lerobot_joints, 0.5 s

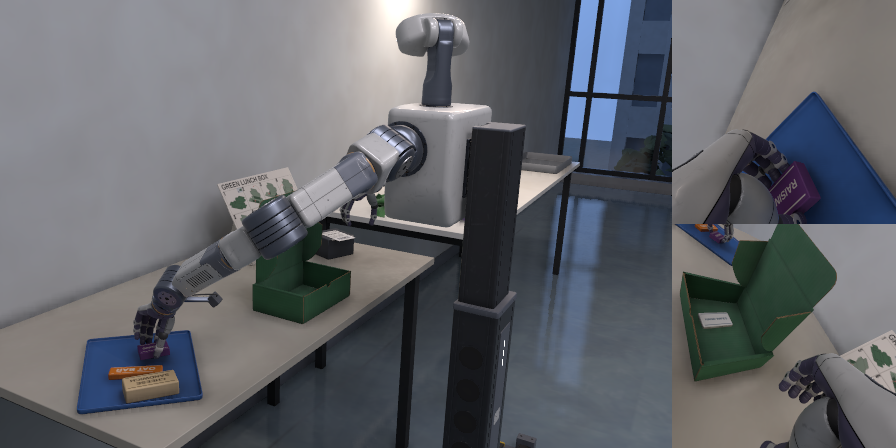R joints -13 53 5 136 60 -72 -6, 378 -256 981, 1 0 -100, 76 65 1, 57, tips 15 11 124, 21 83 125, 4 83 125, -13 84 122, -27 85 109. L joints 30 70 -62 77 -69 19 115, 521 488 814, 19 16 -97, -78 62 -5, 40, tips 15 -15 124, 21 -71 125, 4 -71 125, -12 -70 122, -28 -67 110. Torso joints 788. Base. Camera -541 1512 1509, 48 -84 -26, -86 -50 3
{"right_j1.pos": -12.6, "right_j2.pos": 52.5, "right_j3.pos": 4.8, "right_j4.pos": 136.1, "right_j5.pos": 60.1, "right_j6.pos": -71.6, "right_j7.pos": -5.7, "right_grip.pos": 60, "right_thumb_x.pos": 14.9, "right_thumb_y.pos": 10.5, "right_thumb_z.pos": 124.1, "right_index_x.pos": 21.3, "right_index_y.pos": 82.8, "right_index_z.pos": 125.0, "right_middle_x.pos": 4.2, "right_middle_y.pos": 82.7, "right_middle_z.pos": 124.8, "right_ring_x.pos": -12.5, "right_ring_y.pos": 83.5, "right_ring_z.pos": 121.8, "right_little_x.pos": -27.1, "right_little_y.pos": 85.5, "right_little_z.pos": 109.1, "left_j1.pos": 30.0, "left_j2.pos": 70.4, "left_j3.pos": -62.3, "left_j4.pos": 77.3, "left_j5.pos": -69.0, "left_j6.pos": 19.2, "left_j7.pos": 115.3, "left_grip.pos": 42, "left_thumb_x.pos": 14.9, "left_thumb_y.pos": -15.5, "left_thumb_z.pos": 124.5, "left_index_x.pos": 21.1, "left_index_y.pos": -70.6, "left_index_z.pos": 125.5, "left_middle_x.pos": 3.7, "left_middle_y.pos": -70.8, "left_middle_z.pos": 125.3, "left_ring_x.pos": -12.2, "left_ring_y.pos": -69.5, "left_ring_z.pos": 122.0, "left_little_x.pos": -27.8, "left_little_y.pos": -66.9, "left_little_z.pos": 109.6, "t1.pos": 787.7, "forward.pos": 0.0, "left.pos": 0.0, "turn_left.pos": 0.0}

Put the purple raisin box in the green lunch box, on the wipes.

{"right_j1.pos": -12.5, "right_j2.pos": 52.5, "right_j3.pos": 4.7, "right_j4.pos": 136.1, "right_j5.pos": 60.1, "right_j6.pos": -71.6, "right_j7.pos": -5.7, "right_grip.pos": 60, "right_thumb_x.pos": 14.6, "right_thumb_y.pos": 10.2, "right_thumb_z.pos": 124.1, "right_index_x.pos": 21.2, "right_index_y.pos": 82.2, "right_index_z.pos": 125.1, "right_middle_x.pos": 4.3, "right_middle_y.pos": 82.3, "right_middle_z.pos": 124.7, "right_ring_x.pos": -12.4, "right_ring_y.pos": 83.0, "right_ring_z.pos": 121.7, "right_little_x.pos": -27.2, "right_little_y.pos": 85.1, "right_little_z.pos": 109.2, "left_j1.pos": 36.9, "left_j2.pos": 78.8, "left_j3.pos": -64.0, "left_j4.pos": 87.4, "left_j5.pos": -76.8, "left_j6.pos": 23.6, "left_j7.pos": 128.8, "left_grip.pos": 26, "left_thumb_x.pos": 14.7, "left_thumb_y.pos": -31.5, "left_thumb_z.pos": 121.9, "left_index_x.pos": 20.8, "left_index_y.pos": -61.7, "left_index_z.pos": 123.5, "left_middle_x.pos": 3.8, "left_middle_y.pos": -66.0, "left_middle_z.pos": 124.1, "left_ring_x.pos": -12.2, "left_ring_y.pos": -66.5, "left_ring_z.pos": 121.0, "left_little_x.pos": -27.7, "left_little_y.pos": -66.7, "left_little_z.pos": 109.5, "t1.pos": 787.7, "forward.pos": 0.0, "left.pos": -0.1, "turn_left.pos": 0.0}
